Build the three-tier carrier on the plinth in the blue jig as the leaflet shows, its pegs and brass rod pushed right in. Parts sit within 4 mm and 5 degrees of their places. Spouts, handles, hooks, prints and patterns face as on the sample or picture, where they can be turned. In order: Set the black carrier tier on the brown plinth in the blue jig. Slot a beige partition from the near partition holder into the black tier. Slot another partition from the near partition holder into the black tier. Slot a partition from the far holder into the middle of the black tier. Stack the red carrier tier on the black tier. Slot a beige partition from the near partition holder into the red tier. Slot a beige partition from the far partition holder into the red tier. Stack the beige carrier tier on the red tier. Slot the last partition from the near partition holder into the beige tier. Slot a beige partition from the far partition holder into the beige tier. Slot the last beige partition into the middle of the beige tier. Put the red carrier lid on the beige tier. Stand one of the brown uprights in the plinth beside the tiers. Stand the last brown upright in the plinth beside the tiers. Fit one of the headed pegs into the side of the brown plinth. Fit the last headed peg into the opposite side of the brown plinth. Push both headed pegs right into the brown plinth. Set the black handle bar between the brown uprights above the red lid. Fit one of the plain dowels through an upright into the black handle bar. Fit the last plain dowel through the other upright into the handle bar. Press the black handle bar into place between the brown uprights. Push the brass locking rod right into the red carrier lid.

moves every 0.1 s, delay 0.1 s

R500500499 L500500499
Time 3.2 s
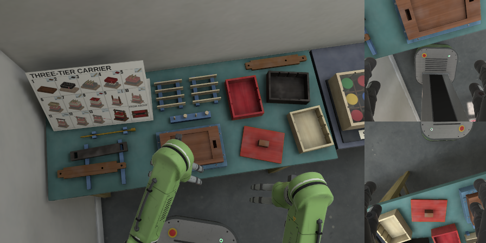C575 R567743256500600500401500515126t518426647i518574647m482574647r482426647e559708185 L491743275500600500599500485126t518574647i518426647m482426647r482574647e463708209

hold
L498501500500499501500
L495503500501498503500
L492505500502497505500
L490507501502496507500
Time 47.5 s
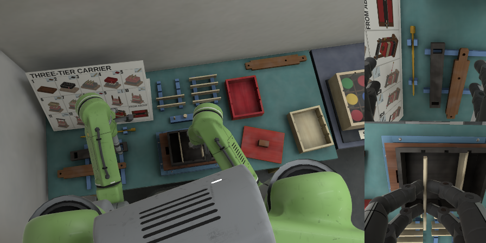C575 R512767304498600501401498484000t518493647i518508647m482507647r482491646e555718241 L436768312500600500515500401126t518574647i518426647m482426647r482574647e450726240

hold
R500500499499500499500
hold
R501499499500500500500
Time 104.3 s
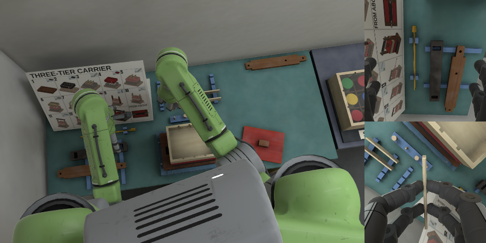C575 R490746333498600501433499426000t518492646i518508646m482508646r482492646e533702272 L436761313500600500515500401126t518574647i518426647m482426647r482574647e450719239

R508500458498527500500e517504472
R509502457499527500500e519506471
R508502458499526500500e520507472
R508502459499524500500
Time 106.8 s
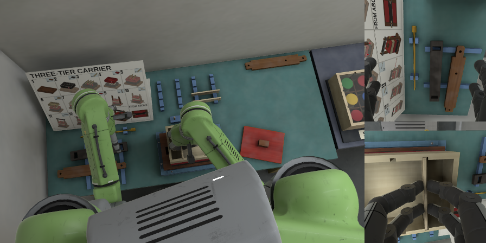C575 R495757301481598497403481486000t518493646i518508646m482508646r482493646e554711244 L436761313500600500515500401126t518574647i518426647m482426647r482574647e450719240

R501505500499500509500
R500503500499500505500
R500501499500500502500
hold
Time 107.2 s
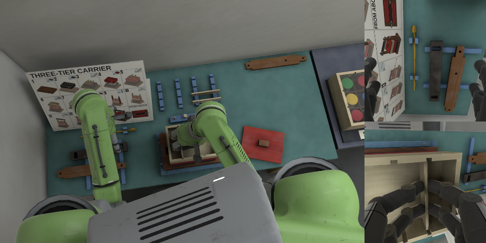C575 R495759301468595495406468487000t518493646i518509647m482509647r482493646e555713239 L436761312500600500515500401126t518574647i518426647m482426647r482574647e450719240

hold
Rt500506498i500488495m500488495r500510496
R499500500t500502500i500496499m500496499r500503499
Rt500499500i500501500m500501500r500499500
R499500499500500499500r500499500
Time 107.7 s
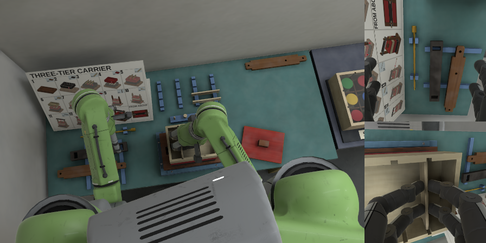C575 R495759301467594496406467487001t518493646i518509647m482509647r482493646e555713239 L436761313500600500515500401126t518574647i518426647m482426647r482574647e450719240

R499497499500500496500t500498499i500501499m500501499r500498499
R499491499501500492500t500497500i500502499m500502499r500498500
R498482500502500485500t500496500i500503500m500503500r500496500
R499476503503499479500i500503500m500503500r500497500
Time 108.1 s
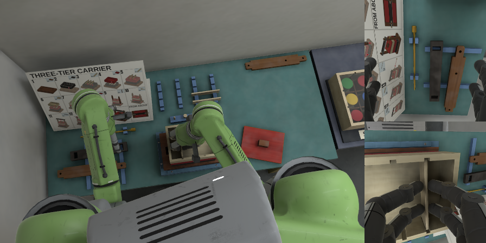C575 R495758301473596496405473487005t518490646i518511647m482511647r482491645e555712241 L436761313500600500515500401126t518574647i518426647m482426647r482574647e450719240

R504477515504491483500t500496500i500504500m500504500r500495500
R510484527503482490500t500496501r500496501
R515492536501477495500r500496501
R517497541501475498500
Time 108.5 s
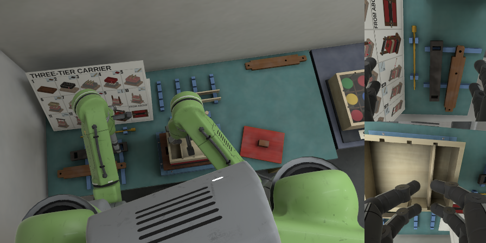C575 R498749307496600499404496473014t518486646i518515647m482515646r482486646e548706251 L436761313500600500515500401126t518574647i518426647m482426647r482574647e450719240

R519501542501474500500
R518503541501474500500
R517509539501473500500
R516516537502473500500
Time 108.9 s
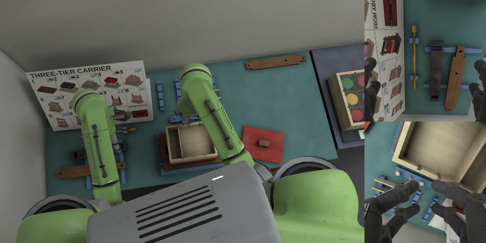C575 R505749325498600498421498439016t518484647i518516647m482516647r482484646e542708262 L436761313500600500515500401126t518574647i518426647m482426647r482574647e450719240

R514524532502473500500
R512530529502473500500
R512534526502474500500
R511536525502474500500
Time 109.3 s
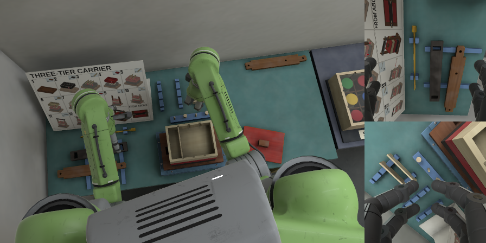C575 R511759340499600498451498413016t518484647i518516647m482516647r482484646e540715272 L436761313500600500515500401126t518574647i518426647m482426647r482574647e450719239

R511537525501474500500
R511537524502474500500
R510535522502475500500
R509531520502478500500
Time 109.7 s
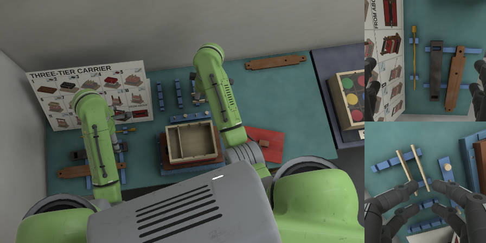C575 R516774352500600498488498401016t518484647i518516647m482516647r482484646e539721280 L436761313500600500515500401126t518574647i518426647m482426647r482574647e450719239

R506523515502484500500
R504515508502490500500
R502507503
R500501500501499500500
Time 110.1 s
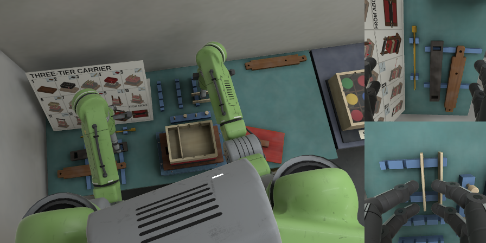C575 R519785359500600499513499401016t518484647i518516647m482516647r482484646e539723285 L436761313500600500515500401126t518574647i518426647m482426647r482574647e450719239

hold
hold
R500507499
R501514499
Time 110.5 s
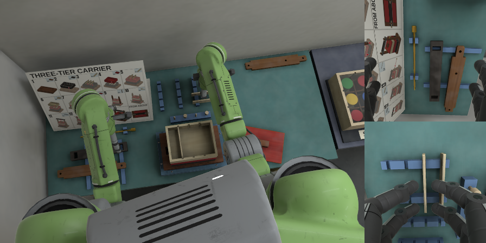C575 R519785359500600500514500401016t518484647i518516647m482516647r482484646e539723285 L436761313500600500515500401126t518574647i518426647m482426647r482574647e450719239

R501518499
R500518500
R500514499
R500508499t500503500i500497500m500497500r500502500
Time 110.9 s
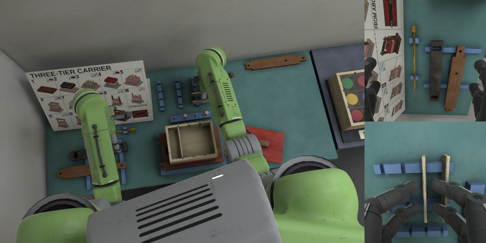C575 R519792359500600500514500401016t518484647i518516647m482516647r482484646e539724285 L436761313500600500515500401126t518574647i518426647m482426647r482574647e450719239

R500503500t500505500i500495500m500495500r500504500
R500501499t500505500i500495500r500504500
Rt500505500i500495500m500495500r500505500
R500500499t500505500i500495500m500495500r500505500
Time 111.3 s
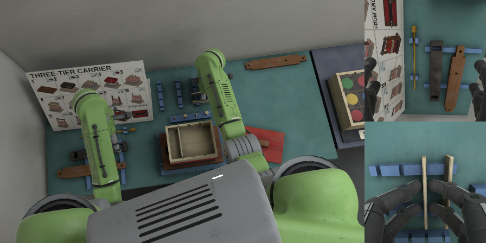C575 R519795359500600500514500401008t518488647i518512647m482512647r482487646e539724285 L436761313500600500515500401126t518574647i518426647m482426647r482574647e450719239

Rt500505500i500495500m500495500r500505500
R500498499t500501500i500499500m500495500r500505500
R501493499t500502499i500498499m500498499r500501499
R501486499t500506497i500492496m500493496r500506497
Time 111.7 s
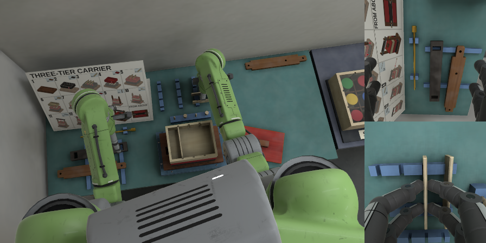C575 R519795359500600500514500401002t518492647i518510647m482509647r482491647e539724285 L436761313500600500515500401126t518574647i518426647m482426647r482574647e450719239

R500472498t500510495i500486493m500487493r500512494
R500461496500502500500t500512495i500484493m500485493r500515493
R499455492500510500500t500511495
R499456486499519500500
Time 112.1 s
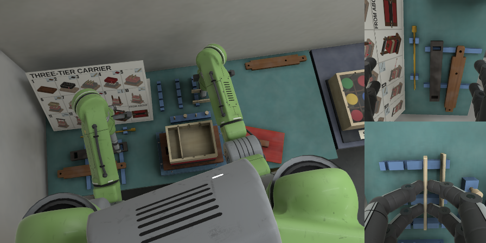C575 R519784359500600500513500401000t518493646i518508646m482508646r482492646e539723284 L436761313500600500515500401126t518574647i518426647m482426647r482574647e450719239

R499457483499524500500
R499457481499526501500
R499457481499526501500
R499458479499525500500
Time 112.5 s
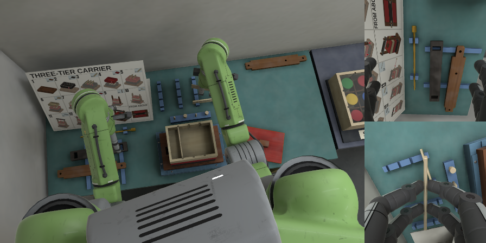C575 R518765352499600501481501402000t518493647i518508646m482508646r482492646e540719279 L436761313500600500515500401126t518574647i518426647m482426647r482574647e450719239

R499461476498525500500
R498467473498526500500e504472481 Le500501501
R497477468498528500500
R496487464499529500500
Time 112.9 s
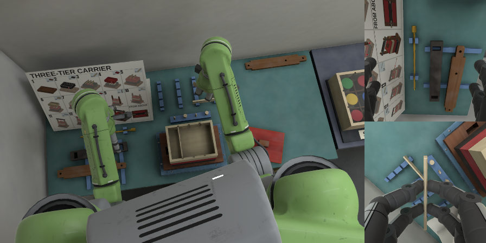C575 R518749343499600500446500416000t518493647i518508646m482508646r482492646e541709272 L436761313500600500515500401126t518574647i518426647m482426647r482574647e450719240

R495496459499528501500
R495500456499527501500
R495502454498526500500e513501465
R495501455498526500500e514505468
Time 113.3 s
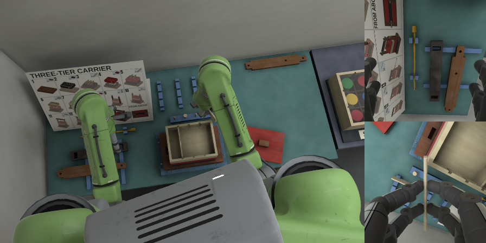C575 R516746326498600501417499445000t518493647i518508646m482508646r482492646e546705257 L436761313500600500515500401126t518574647i518426647m482426647r482574647e450719240

R495501457499525501500e516503470
R496502461499522500500e516500474
R497502471499516500500e512500482
R498501482499510501500e508500490
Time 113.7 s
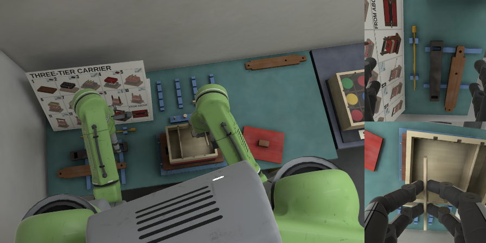C575 R513746308498600501403498477000t518493647i518508646m482508646r482492646e552706244 L436761313500600500515500401126t518574647i518426647m482426647r482574647e450720240

R499500491499505501500e503499496
hold
R500500499499500500500
hold
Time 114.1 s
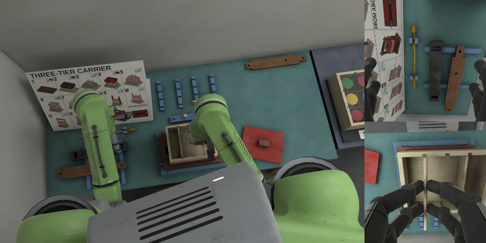C575 R513747303497600501401498486000t518493647i518508646m482508646r482492646e554706241 L436761313500600500515500401126t518574647i518426647m482426647r482574647e450720240

R501501499
R500503499500499499500
R500504499500498499500
R499506499
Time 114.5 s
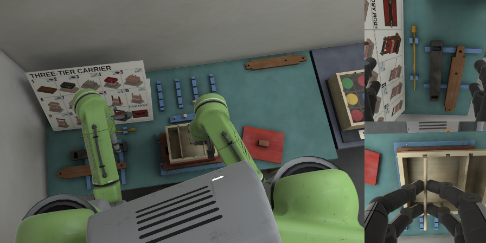C575 R513747303498600500401498486000t518493647i518508646m482508646r482492646e554706242 L436761313500600500515500401126t518574647i518426647m482426647r482574647e450720240

R499508500500499500500
R500511499
R501512499500499499500
R500512499501499497500
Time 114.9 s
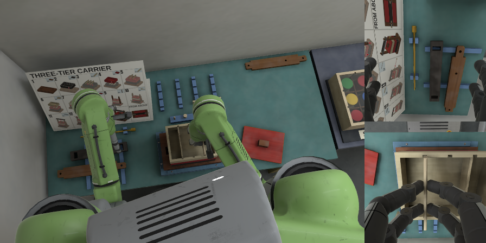C575 R513751303499600499401499484000t518493647i518508646m482508646r482492646e554708242 L436761313500600500515500401126t518574647i518426647m482426647r482574647e450720240

R500512499501500494500
R499510499502500490500
R498508499502500487500
R498507499502500486500
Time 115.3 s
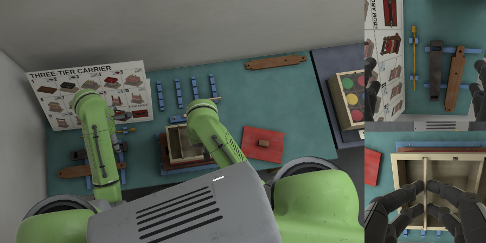C575 R513756303508600501402508483000t518493647i518508646m482507646r482492646e554710243 L436761313500600500515500401126t518574647i518426647m482426647r482574647e450720240

R498508499502500486500
R499507499502500487500
R499505499502500490500i500485493m500487495
R500503499501500495500
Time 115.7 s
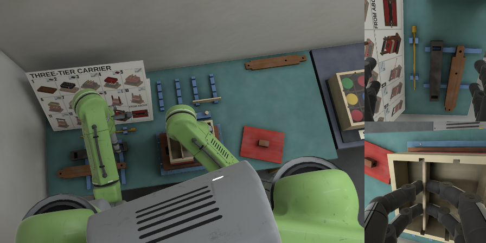C575 R512759304528596504405528484000t518493647i518508646m482507646r482491646e550709249 L436761313500600500515500401126t518574647i518426647m482426647r482574647e450720240

hold
Ri500487494m500489495
hold
R501500500
hold
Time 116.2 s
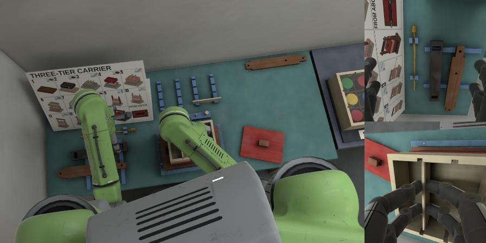C575 R512759304532595505407533484000t518492647i518507646m482506646r482491647e549708250 L436761313500600500515500401126t518574647i518426647m482426647r482574647e450720240

Rr500516492
R500500499
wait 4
Ri500488495m500490496
R501501499t500506498i500494498m500495498r500508497
R502502499t500499500i500499500m500500501r500500501
Ri500501500m500501500r500499500
Rt500499500i500502500m500502500r500499500
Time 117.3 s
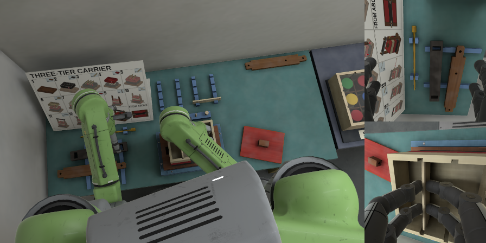C575 R512759304532595504407532484001t518491647i518508646m482507646r482490647e549708250 L436761313500600500515500401126t518574647i518426647m482426647r482574647e450720240

R502498499499500503500t500499500i500503500m500502500r500499499
R502492499499500508500t500497499i500504500m500504500r500497499
R503483499498500515500t500496499i500505500m500505500r500496499
R504477501497499520500t500498499i500502500m500503500r500498500
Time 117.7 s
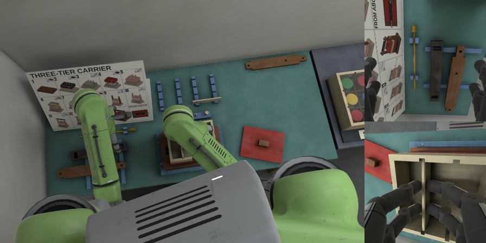C575 R512758304527596503405527484006t518489647i518511646m482510646r482488647e551708248 L436761313500600500515500401126t518574647i518426647m482426647r482574647e450720240

R504478510497494519500t500496500i500504501m500505501r500497501
R505483520497487514500t500497500r500498500
R506490531498480507500
R506497539500476502500
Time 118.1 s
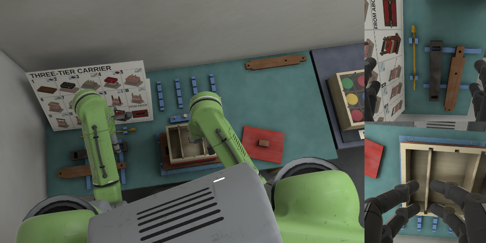C575 R514750308501600500403501474015t518484647i518515646m482515647r482484647e552708245 L436761312500600500515500401126t518574647i518426647m482426647r482574647e450720240

R506501542501474500500m500501500e485503531
R507502541501473500500e487499531
R507507537501473500500e490500529
R506514533501473499500e492507526 Le500500500
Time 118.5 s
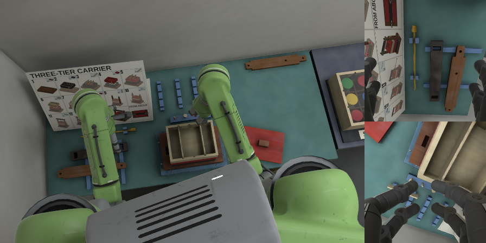C575 R516749325499600499420498440017t518483647i518516647m482516647r482484646e545708258 L436761313500600500515500401126t518574647i518426647m482426647r482574647e450720240

R505522528502472499500
R504528524502472500500
R503533520501473500500
R503537517501473500500
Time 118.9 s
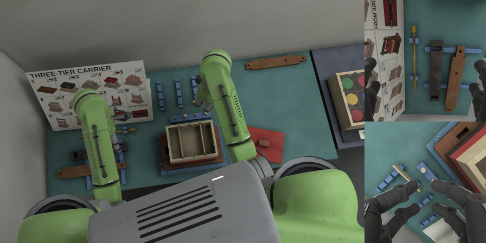C575 R518758338499600499451498413017t518483647i518516647m482516647r482484646e543713268 L436761313500600500515500401126t518574647i518426647m482426647r482574647e450720240

R503539516502473500500
R502538515502474500500
R502536514502476499500
R502533512502478499500
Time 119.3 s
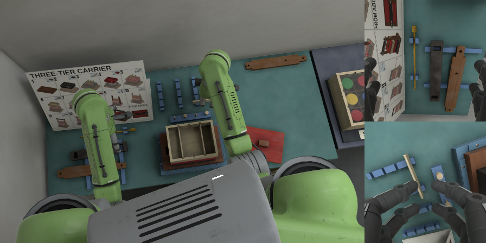C575 R520774346499600499488499401017t518483647i518516647m482516647r482484646e542721273 L436761313500600500515500401126t518574647i518426647m482426647r482574647e450720240

R502524509501484500500
R501515505501490500500
R500507501501495500500
hold
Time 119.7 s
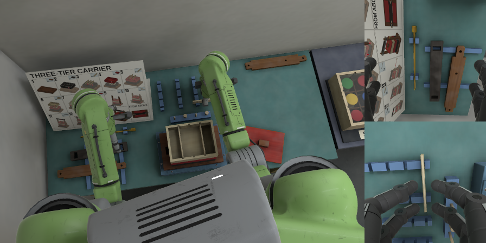C575 R520785351500600499513499401017t518483647i518516647m482516647r482484646e541724277 L436761313500600500515500401126t518574647i518426647m482426647r482574647e450720240

R500499499
hold
R500500499
R500506499
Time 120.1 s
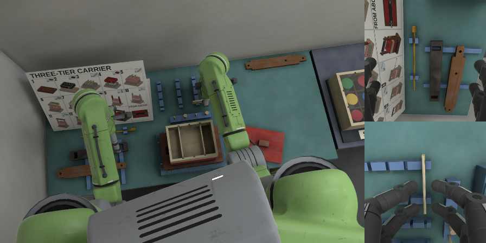C575 R521786351500600500514500401017t518483647i518516647m482516647r482484646e541724277 L436761313500600500515500401126t518574647i518426647m482426647r482574647e450720240

R500512500
R500516500
R500517499
R500515498
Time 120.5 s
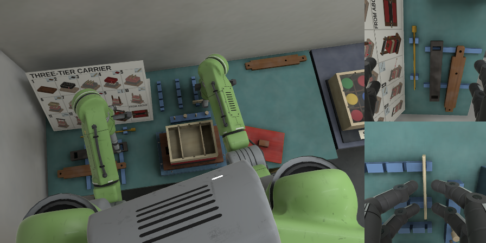C575 R520790351500600500514500401017t518483647i518516647m482516647r482484646e541725277 L436761313500600500515500401126t518574647i518426647m482426647r482574647e450720240

R500509499t500503500i500497500m500497500r500502500
R500504499t500505500i500495500m500494500r500504500
Rt500505500i500495500r500504500
R500500499t500505500i500494500m500494500r500504500
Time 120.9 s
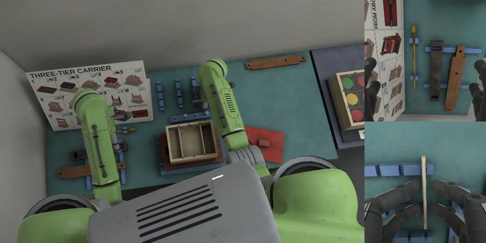C575 R520795351500600500514500401012t518486647i518514647m482514647r482485646e541725277 L436761313500600500515500401126t518574647i518426647m482426647r482574647e450720240

Rt500505500i500494500m500494500r500505500
Rt500505500i500494500m500494500
R501499499t500500499i500499500m500495500r500505500
R501494499t500503499i500495498m500495498r500503499
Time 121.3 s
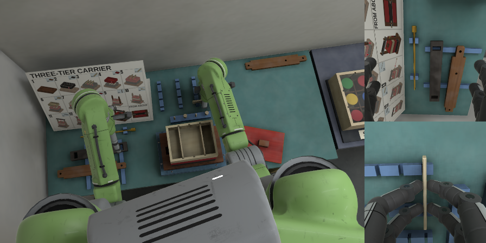C575 R520795351500600500514500401002t518491647i518509648m482508647r482490647e541726277 L436761313500600500515500401126t518574647i518426647m482426647r482574647e450720240

R501485499t500507497i500489495m500490495r500509496
R500471499t500511495i500485492m500485492r500514493
R499461498500502500500t500511495i500484492m500485492r500515493
R498456495500510500500
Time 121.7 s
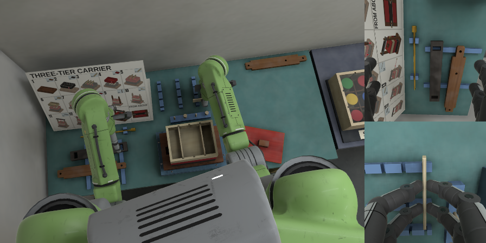C575 R520789351500600500514500401000t518491647i518507647m482507647r482491647e541724276 L436761313500600500515500401126t518574647i518426647m482426647r482574647e450720240

R498454492499519500500i500485493
R498453491499524500500
R498454490499526500500
R497455489499525500500
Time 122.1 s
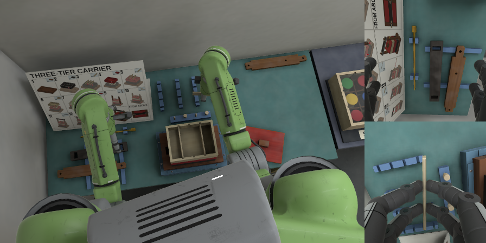C575 R519769349500600500490500400000t518492646i518507647m482506647r482491646e541719275 L436761313500600500515500401126t518574647i518426647m482426647r482574647e450720240

R496456487499525500500
R495461482499526500500
R493468476499528501500
R490481469498528501500
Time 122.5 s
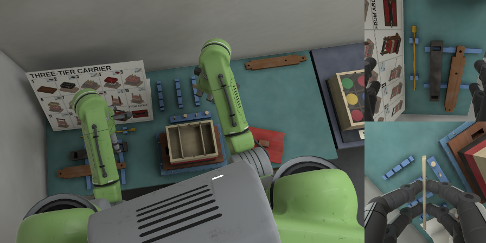C575 R518751343500600501454500411000t518492646i518507647m482506647r482491646e541710272 L436761313500600500515500401126t518574647i518426647m482426647r482574647e450720240

R488492463498528500500
R487499459499527500500e508495471
R485501457499527501500e510501471
R485502456499526501500e511504473 Le500499500
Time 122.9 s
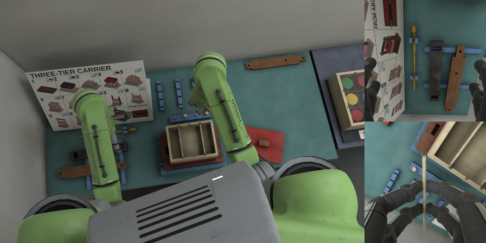C575 R513746328499600500423499437000t518492646i518507647m482506647r482491646e544705261 L436761313500600500515500401126t518574647i518426647m482426647r482574647e450720240

R486502456498526501500e512505475 Le500498500
R487502459498524501500e513502478
R488501463499522500500e513501482 Le500499500
R491501472499516500500e510500488
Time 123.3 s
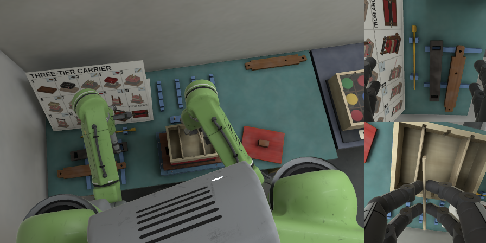C575 R507747311498600500405498469000t518492646i518507647m482506647r482491646e549706249 L436761313500600500515500401126t518574647i518426647m482426647r482574647e450719240

R494501482499510500500e506501494 Le500499500
R497501491499505500500
hold
hold
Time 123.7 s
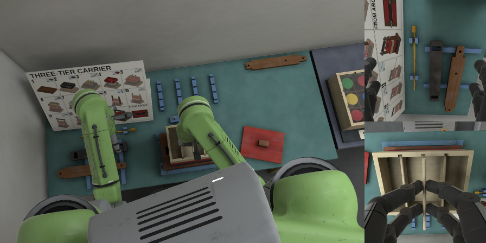C575 R504747302498600501401498486000t518492646i518507647m482506647r482491646e552707246 L436761313500600500515500401126t518574647i518426647m482426647r482574647e450719240

R501500499
hold
R501502499500499500500
R500505499500498500500
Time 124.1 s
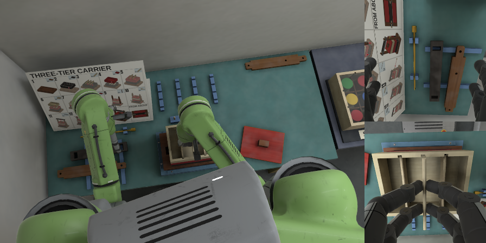C575 R504747302498600500401498486000t518492646i518507647m482506647r482491646e552707246 L436761313500600500515500401126t518574647i518426647m482426647r482574647e450719240

R500507500
R500509500500499500500
R500513499
R501515499
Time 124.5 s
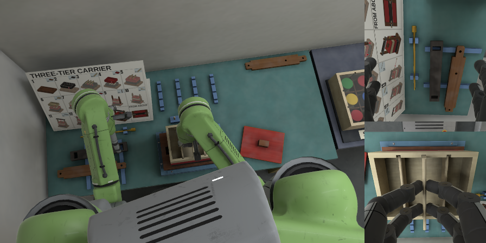C575 R504751302498600500401498484000t518492646i518507647m482506647r482491646e552709246 L436761313500600500515500401126t518574647i518426647m482426647r482574647e450719240

R500516499
R500516499
R500512499i500486493m500486493r500515492
R501508499
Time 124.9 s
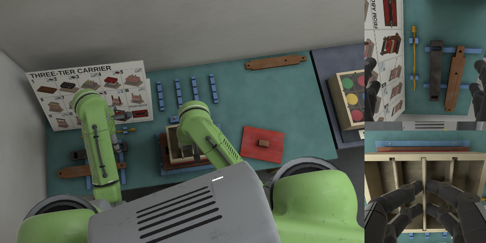C575 R504758302498600500401498484000t518492646i518507647m482506647r482491646e553712245 L436761313500600500515500401126t518574647i518426647m482426647r482574647e450719240

hold
R500501499
hold
hold
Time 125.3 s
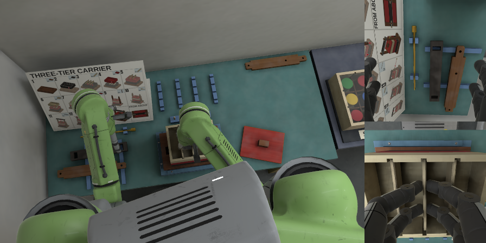C575 R504759302498600500401498484000t518492646i518507647m482506647r482491646e553713245 L436761313500600500515500401126t518574647i518426647m482426647r482574647e450719240

Rt500508496i500489495m500489495r500511495
R501499500t500503499i500496499m500496499r500504499
Rt500499500i500501500m500501500r500499500
R500498499t500499500i500501500m500501500r500499500 L499500499
R500489499t500498500i500501500m500502500r500498500 L494500498
R500480499t500498500i500502500m500502500r500498500 L486500497
R500476499t500496499i500504499m500504499r500496499 L472502495
